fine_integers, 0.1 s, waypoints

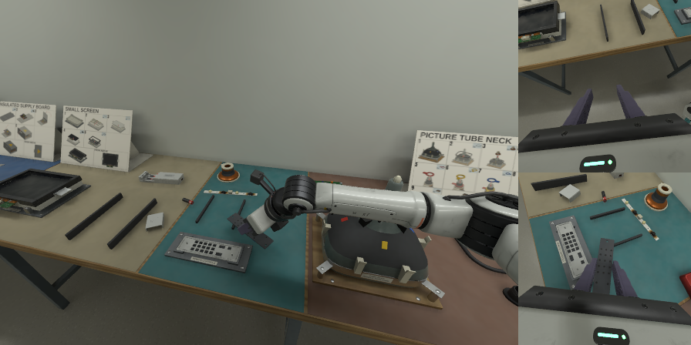R 570 -55 77, 48 36 -80, 60 -80 0, 37. L 449 655 124, 54 -24 -81, -41 -91 -1, 58. Base. Camera 158 -15 530, 83 -15 -54, -17 -98 0
57038,-5512,7697,-26652,-8810,-8910,3725,44947,65524,12415,28102,-6023,9179,5773,0,0,0

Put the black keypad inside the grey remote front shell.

56722,-3863,7666,-25062,-11459,-8375,3337,44960,65409,12504,28102,-6024,9177,5773,0,0,0
